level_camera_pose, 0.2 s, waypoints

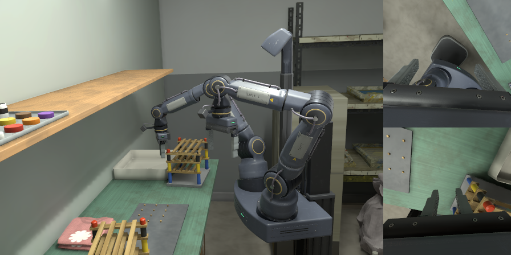R -174 579 1802, 0 100 0, -21 0 98, 33. L 88 383 1212, 0 100 0, -62 0 79, 110. Base. Camera 793, -1 24 97, 100 4 0
R457645700500600500479500598033 L522596553500600500438500579110 B500500500

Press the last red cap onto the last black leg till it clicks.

R451654676500600500477500597033
